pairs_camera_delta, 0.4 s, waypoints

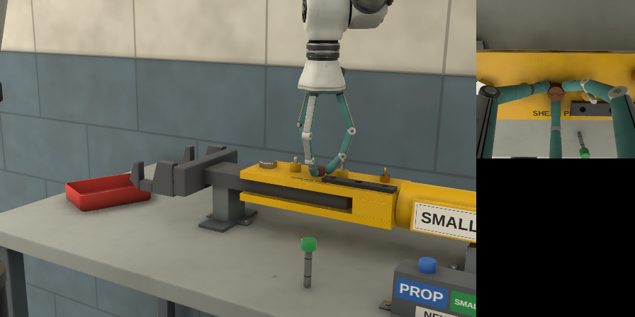R 152 18 1086, 0 97 24, 48 21 -85, 21, tips 0 -16 200, 15 8 199, -15 9 200. Base. Camera 420, 1 -97 -24

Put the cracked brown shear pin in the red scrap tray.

position x=+1 y=+0 z=+0 grip=-17 thumb thumb_x=+0 thumb_y=+19 thumb_z=-7 index index_x=-21 index_y=-12 index_z=-9 middle middle_x=+22 middle_y=-13 middle_z=-10 | base forward=+0 left=+0 turn_left=+0.0
